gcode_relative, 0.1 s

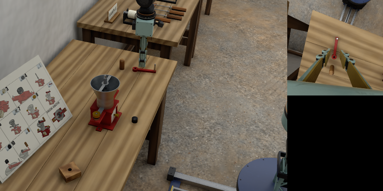R 858 -73 70, 0 1 -100, -20 98 1, 43. Camera 446 1470 1078, 20 -77 -61, -95 -29 6

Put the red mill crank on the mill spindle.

G91 G1 X-0.2 Y0.0 Z-7.5
